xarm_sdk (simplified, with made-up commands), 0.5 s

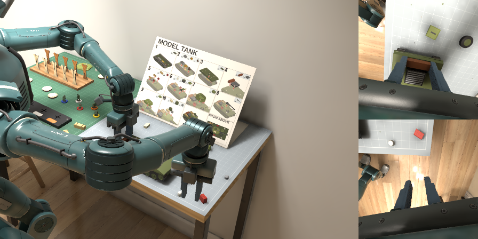R 473 -388 99, 1 -1 -100, 69 -72 1, 26. L 427 -34 58, 1 -2 -100, 88 47 0, 46. Base. Camera -8 -1052 888, 45 70 -56, 87 -49 7
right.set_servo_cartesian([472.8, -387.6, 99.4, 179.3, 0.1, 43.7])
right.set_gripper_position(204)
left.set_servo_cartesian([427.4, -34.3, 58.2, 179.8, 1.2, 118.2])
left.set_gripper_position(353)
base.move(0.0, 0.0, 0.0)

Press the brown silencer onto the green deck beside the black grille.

right.set_servo_cartesian([474.2, -387.9, 98.6, 179.4, 0.2, 43.7])
left.set_servo_cartesian([427.6, -35.3, 59.3, 179.8, 0.9, 118.2])
left.set_gripper_position(303)
base.move(-0.1, -0.1, 0.0)
